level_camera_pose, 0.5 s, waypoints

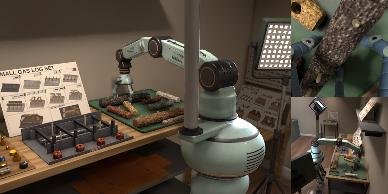R -96 610 1901, 6 100 -8, -52 10 85, 82, tips 0 -48 146, 42 24 146, -43 25 147. Base. Camera 636, 1 30 95, 100 -3 0
R476653725506600492448510585082t500500500i500500500m500500500 B500500500

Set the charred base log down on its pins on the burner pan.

R476652725505600492448510585047t500517498i481489496m519489496
